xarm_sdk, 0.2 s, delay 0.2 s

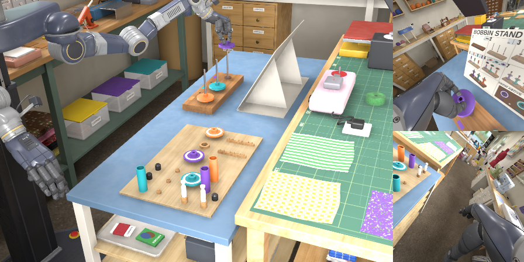R 457 -257 173, 0 0 -100, 100 0 0, 96, tips 15 -12 123, 21 106 124, 4 106 125, -13 107 122, -28 104 102. L 374 828 206, 31 -9 -95, -28 -96 0, 6, tips 17 -31 125, 16 -59 126, 7 -45 63, -10 -43 56, -22 -41 51. Base. Camera 1282 -827 808, -48 73 -48, 85 53 -5
right.set_servo_cartesian([456.8, -256.8, 173.2, -179.9, 0.0, 90.0])
right.set_gripper_position(850)
right.move_thumb(15.0, -11.9, 123.1)
right.move_index(21.1, 105.6, 124.2)
right.move_middle(4.0, 106.2, 125.3)
right.move_ring(-12.5, 106.7, 121.6)
right.move_little(-28.2, 104.4, 102.2)
left.set_servo_cartesian([374.1, 828.5, 205.8, 179.8, -18.9, -15.9])
left.set_gripper_position(50)
left.move_thumb(16.7, -31.1, 124.6)
left.move_index(15.7, -58.8, 125.9)
left.move_middle(6.6, -44.7, 63.1)
left.move_ring(-9.9, -43.0, 55.7)
left.move_little(-21.5, -41.4, 51.1)
base.move(0.0, 0.0, 0.0)

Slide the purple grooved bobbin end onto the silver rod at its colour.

right.set_servo_cartesian([457.1, -256.9, 172.9, -179.9, 0.0, 90.0])
left.set_servo_cartesian([374.0, 830.7, 197.7, 180.0, -18.4, -15.5])
left.set_gripper_position(0)
left.move_thumb(19.1, -46.3, 120.5)
left.move_index(18.7, -43.6, 120.7)
left.move_middle(6.6, -44.7, 63.0)
left.move_ring(-10.0, -42.9, 55.7)
left.move_little(-21.0, -40.9, 51.5)
